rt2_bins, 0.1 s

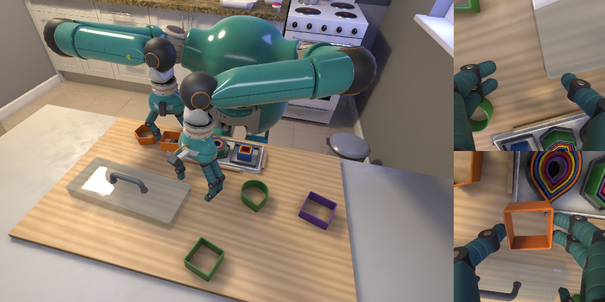R 400 -129 958, 1 -1 -100, -17 99 -1, 51, tips 0 -34 146, 12 34 147, -12 34 147. L 542 -8 954, 10 -5 -99, -38 -93 0, 76, tips 0 47 146, 12 -46 147, -12 -46 147. Base. Camera 906 135 1424, -72 -14 -68, -23 97 4

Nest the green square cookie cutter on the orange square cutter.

0 122 151 128 128 128 122 182 128 128 128 128 128 128 128 128 128 149 137 128 127 127 130 100 128 128 128 128 128 128 128 128 128 128 128 128
